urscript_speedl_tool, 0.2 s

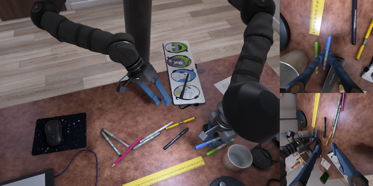R 78 637 416, 55 78 -29, -64 62 45, 36. L 272 760 307, 0 100 0, -37 0 93, 8. Camera 772, -1 82 58, 100 1 0

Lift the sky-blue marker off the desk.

speedl(in_tool([-0.006, -0.010, 0.011, -0.03, 0.08, 0.09]), a=5) # right
rq_move(181) # right
speedl(in_tool([0.005, 0.017, -0.085, -0.03, 0.00, -0.02]), a=5) # left
rq_move(247) # left
